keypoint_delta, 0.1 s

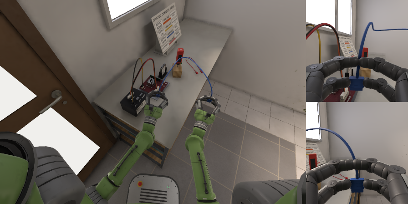R 303 519 397, 45 -23 87, 89 1 -46, 0, tips 19 -9 129, 18 0 130, -18 17 130, -18 -18 130. L 29 519 434, 26 -19 95, 96 0 -26, 0, tips 18 9 131, 18 -5 131, -18 -18 130, -18 18 130. Base. Camera 1589, 0 81 58, 100 0 0

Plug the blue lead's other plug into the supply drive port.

R501500500496500502504501498t500517488i500474476m500471480r500529479 L501500500500500500500500500t500481484i500529474m500528481r500472480 B499484516
